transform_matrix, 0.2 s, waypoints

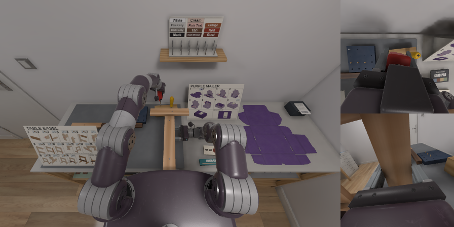R 441 -9 138, 2 100 0, 100 -2 0, 70. L 715 56 268, 50 -10 -86, -20 -98 0, 46. Base. Head -1 53. Camera 18 -2 922, 60 -1 -80, -2 -100 0
right matrix: -0.001 1.000 0.021 0.441 0.004 -0.021 1.000 -0.009 1.000 0.001 -0.004 0.138; gripper: 0.070
left matrix: 0.844 -0.203 0.496 0.715 -0.176 -0.979 -0.102 0.056 0.507 -0.001 -0.862 0.268; gripper: 0.046
base: 0.000 0.000 0.000
head: -0.022 0.925

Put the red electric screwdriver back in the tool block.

right matrix: -0.011 1.000 0.019 0.442 0.006 -0.019 1.000 -0.008 1.000 0.011 -0.006 0.138; gripper: 0.060
left matrix: 0.844 -0.203 0.496 0.713 -0.176 -0.979 -0.102 0.056 0.506 -0.001 -0.862 0.260; gripper: 0.036
base: 0.000 -0.001 0.000
